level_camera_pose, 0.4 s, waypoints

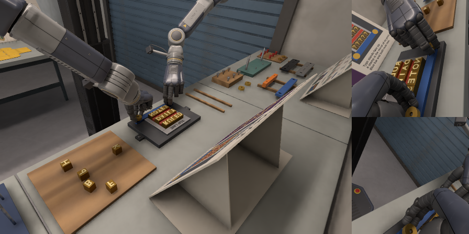R -116 415 564, 0 100 9, 23 -8 97, 16, tips 14 32 123, 23 61 124, 6 65 125, -10 40 61, -21 39 55. L -8 416 681, 0 100 -8, 5 8 100, 16, tips 18 -31 124, 23 -61 124, 6 -63 125, -10 -40 61, -21 -40 55. Base. Camera 1305, 3 59 81, 100 -5 0
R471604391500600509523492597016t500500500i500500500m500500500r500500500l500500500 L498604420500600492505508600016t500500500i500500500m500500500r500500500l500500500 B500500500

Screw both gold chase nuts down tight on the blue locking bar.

R471604392507600506582491557001t502508498i500499500m500493498r500501497l500501498 L499604420494600494570509571001t496491498i500502499m500503499r500500497l500499497
